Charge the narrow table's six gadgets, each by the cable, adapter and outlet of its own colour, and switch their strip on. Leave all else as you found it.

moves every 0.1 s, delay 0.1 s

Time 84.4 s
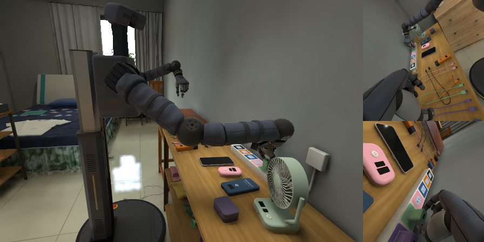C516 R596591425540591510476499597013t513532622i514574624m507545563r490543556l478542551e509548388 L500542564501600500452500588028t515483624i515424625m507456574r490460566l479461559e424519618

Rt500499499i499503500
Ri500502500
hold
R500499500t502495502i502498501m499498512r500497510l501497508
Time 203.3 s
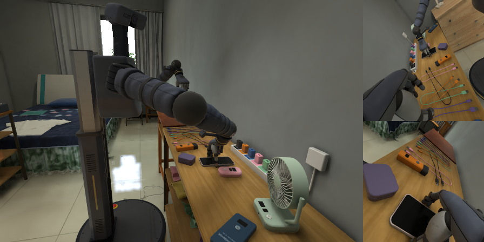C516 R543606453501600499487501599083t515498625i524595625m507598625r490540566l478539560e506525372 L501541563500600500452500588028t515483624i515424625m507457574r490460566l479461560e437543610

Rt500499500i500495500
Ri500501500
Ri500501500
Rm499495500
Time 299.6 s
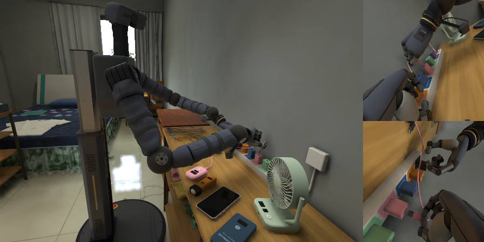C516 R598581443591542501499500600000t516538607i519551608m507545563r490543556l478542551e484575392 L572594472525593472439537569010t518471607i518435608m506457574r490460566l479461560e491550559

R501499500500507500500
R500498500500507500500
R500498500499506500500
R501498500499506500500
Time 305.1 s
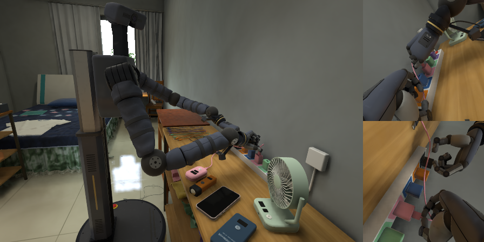C516 R595586441590541489512499599000t515539606i519553608m507545564r490542557l478541551e478579395 L572594472525593472439538569010t518471607i518435608m506457574r490460566l479461560e491550559

R500498500t499476505i496529503m500499504r500498508l501498507
Rt500483502m500500505
Rt500493499i499506500m500500505r500501503
Rr500500501
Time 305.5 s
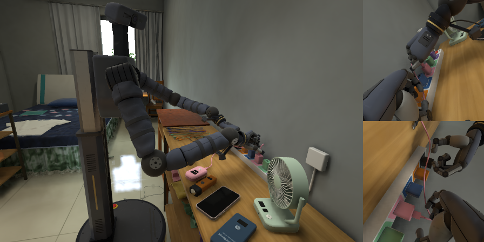C516 R595586441590541489512499599032t515515612i515581612m507544570r490540565l479539558e478579395 L573594471525593472439537569010t518471607i518435608m506457574r490460566l479461560e491550559

R499499501r500500501
R495497501
R491495501
R489494501
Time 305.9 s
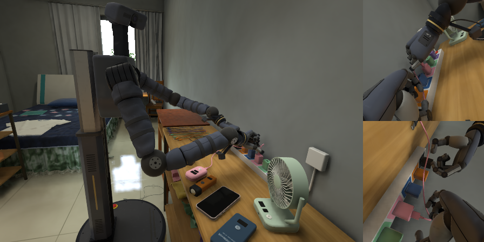C516 R594585442590541489512499599035t515513611i515581612m507543575r490540566l479539559e478579394 L573594472525593472439537569010t518471607i518435608m506457574r490460566l479461560e491550559

R488493501
R486492502e490505501
R484491502e489505501
R482488503500500502500e490504500
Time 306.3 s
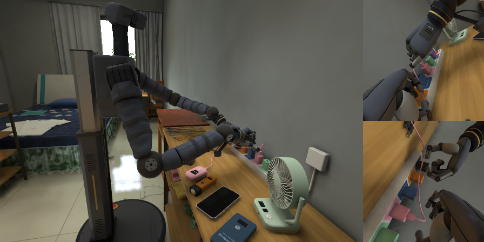C516 R588582442590541489512499599035t515513611i515581612m507543575r490540566l479539559e473581394 L573594472525593472439537569010t518471607i518435608m506457574r490460566l479461560e491550559

R481486502501500504500
R485486502501500508500
R491487501501500512500
R495487501502500514500
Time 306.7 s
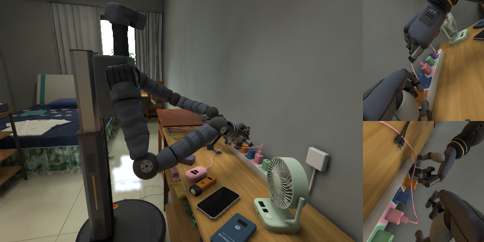C516 R581576443587549490512499599035t515513611i515581612m507543575r490540566l479539559e474581393 L572594472525593472439538569010t518471607i518435608m506457574r490460566l479461560e491550559

R495487501502500514500
R494487501502500514500
R494487501502500514500
R494487500502500514500
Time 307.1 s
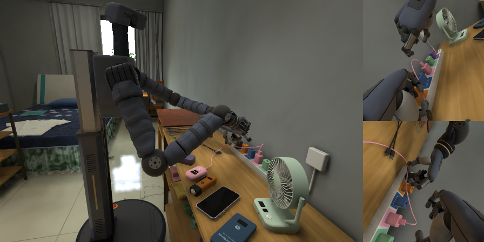C516 R579572443576564491512499599035t515513611i515581612m507544575r490540566l479539559e480577393 L573594472525593472439537569010t518471607i518435608m506457574r490460566l479461560e491550559

R494487501501500513500e520490504
R495489501501500512500
R496491501501500511500
R498494500
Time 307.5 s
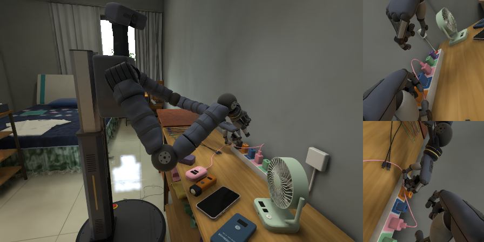C516 R576567444563577492512500599035t515513611i515581612m507544575r490540566l479539559e488573394 L573594472525593472439537569010t518471607i518435608m506457574r490460566l479461560e491550559

R499497500501500502500
hold
hold
R488494497500500505500 L500492500t500498500
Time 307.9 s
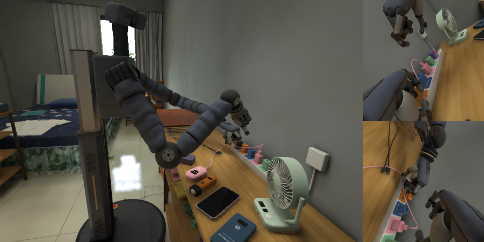C516 R575566444558581493512499599035t515513611i515581612m507544575r490540566l479539559e491571394 L573594472525593472439537569010t518471607i518435608m506457574r490460566l479461560e491550559

R476486493501500510500 L500484500t500495498i501505498m500500499r500500499l500500499
R467479490501499513500 L498475500t500498500i500502500m500499500r500500501l501500500
R462478490501499515500 L493472500t500494497i501507497m500500499r500500499l500500499
R461477489502499516500e504482478 L480480501t500501501i500500501m500500501r500500501l500500501
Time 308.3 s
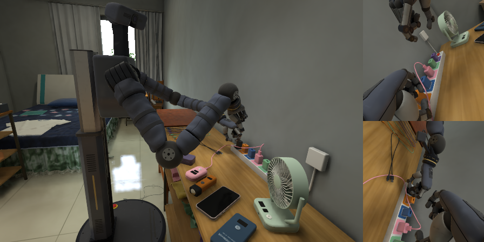C516 R566561441548588494512500599035t515513611i515581612m507544575r490540566l479539559e492569391 L572588471525593472439538569005t518468606i518438607m506457574r490460566l479461559e492548560

R461477489502499516500e501472464 L467492502t501496498i501505498m500500499r500500499l500500499
R460477489501499516500e498465457 L466499502t500503502i500497502m500500501r500500501l500500501
R459478489501499517500e495462458 L473500501
R461478489502500517500e492462461 L485500500
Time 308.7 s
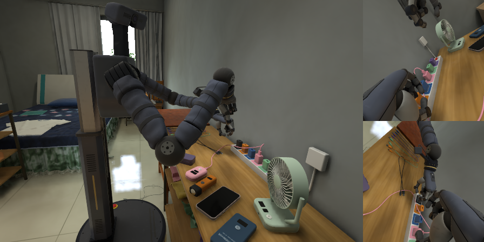C516 R548552437528596497510501599035t515513611i515581612m507544575r490540566l479539559e492559378 L561583472525593472439538569002t518465605i519441606m506457573r490460566l479461559e488550567

R463479489503500516500e489465467 Li499499500
R468482491502499514500e489471474
R475487493502499511500e493482486
R486493497501500507500e497492494
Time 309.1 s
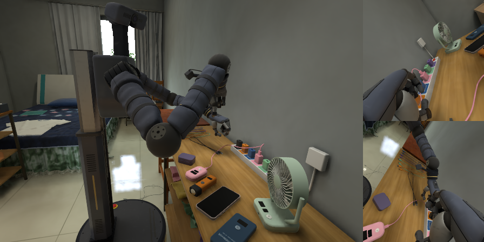C516 R531543432504600499509501600035t515513611i515581612m507544575r490540566l479539559e488543363 L558583472525593472439538569006t518468607i518438608m506457574r490460566l478461560e486551569

hold
hold
R501500500
B500500498
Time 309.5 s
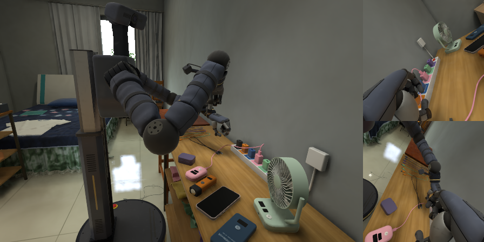C516 R528541431500600500509500600035t515513611i515581612m507544575r490540566l479539559e488542362 L558583472525593472439537569006t518468607i518438608m506457574r490460566l478461560e486551569

B500500489
B500500473
R499500499 L500500499 B500500455
R499500497 B500500442
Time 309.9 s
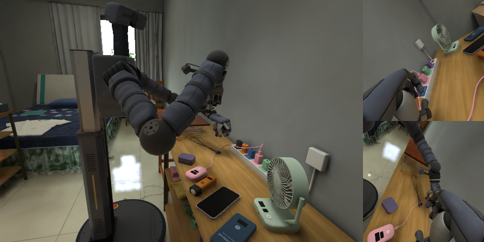C516 R527541428500600499513501599035t515513611i515581612m507544575r490540566l479539559e484542360 L557583468524593471441538571006t518468607i518438608m506457574r490460566l478461560e489551566

L499500497 B500500438
B500500443
B500500454
B500500471
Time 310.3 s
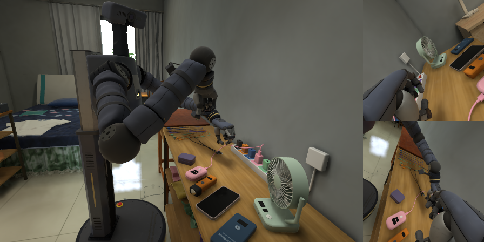C516 R516541408500600500530500595035t515513611i515581612m507544575r490540566l479539559e462542350 L553583442519593468454537581006t518468607i518438608m506457574r490460566l478461560e504551552

L501500502
R501500502 L501500503
hold
hold
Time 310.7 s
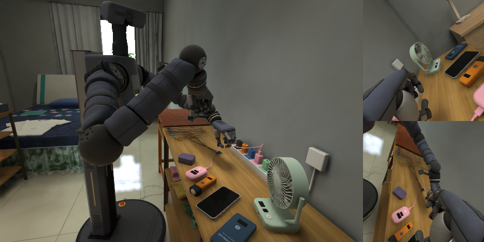C516 R513541404500600500535500594035t515513611i515581612m507544575r490540566l479539559e456542348 L552583436517593467458537583006t518468607i518438608m506457574r490460566l478461560e507551548

hold
hold
L493503514501501501500
L485506530503501503500
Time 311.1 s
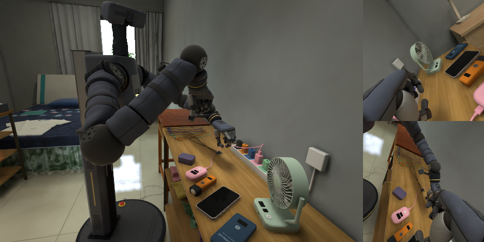C516 R513541404500600500534500594035t515513611i515581612m507544575r490540566l479539559e456542348 L552583436517593467458537583006t518468607i518438608m506457574r490460567l478461560e507551548

L480508541504501504500
L477509544504502504500
L476510545504503505500
L476510545504502505500
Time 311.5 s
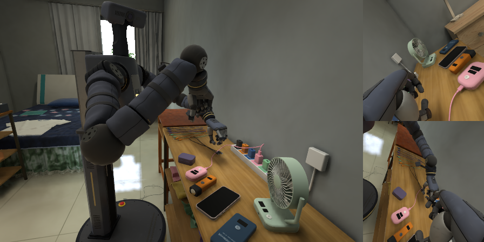C516 R513541404500600500534500594035t515513611i515581612m507544575r490540566l479539559e456542348 L542586454511595471459531586006t518468607i518438608m506457574r490460567l478461560e501550567

L477510546504502505500
L476510546504503505500
L477510546504503505500
L477510545504502505500e478482535
